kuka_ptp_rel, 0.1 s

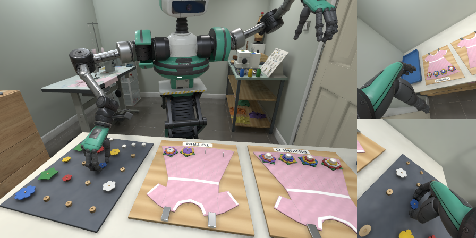R joints 86 72 -102 104 -141 56 -99, 534 -379 826, 3 -1 -100, 89 -45 3, 33, tips 15 23 124, 23 71 125, 6 70 125, -10 41 66, -22 39 60. L joints 17 110 19 103 105 -77 20, 446 396 1221, 0 0 -100, -100 0 0, 96, tips 15 12 123, 21 -106 124, 4 -106 125, -13 -107 122, -28 -104 102. Torso joints 248. Base. Camera 1083 -152 1264, -89 10 -45, 13 99 -3

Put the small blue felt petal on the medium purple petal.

R: GRIP(29.9)
R: SET_thumb({thumb_x -0.1, thumb_y 3.4, thumb_z -0.2})
R: SET_index({index_x 0.0, index_y -1.9, index_z -0.4})
R: SET_middle({middle_x 0.0, middle_y -3.0, middle_z 0.5})
L: PTP_REL {A1 0.06, A2 -0.03, A3 -0.01, A4 0.03, A5 -0.02, A6 -0.04, A7 0.02}
